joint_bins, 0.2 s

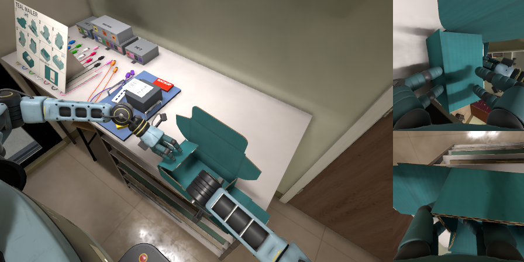R joints 62 32 -94 111 -140 84 172, 433 -81 892, 35 -8 -93, -2 99 -10, 0, tips 18 -8 129, 19 4 127, -19 3 129, -19 -10 130. L joints 33 64 -59 112 -81 38 -68, 438 118 953, 22 -75 -63, -11 -66 74, 51, tips 18 34 117, 19 -33 116, -19 -34 117, -19 33 117. Torso joints 785. Base. Camera 177 -160 1591, 49 36 -80, 62 -78 3

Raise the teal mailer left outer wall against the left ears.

128 128 128 128 128 128 128 0 128 128 128 128 128 128 128 128 128 128 128 128 125 131 123 146 60 116 184 116 128 128 128 128 128 128 128 129 127 128 128 128 128 128 128 128
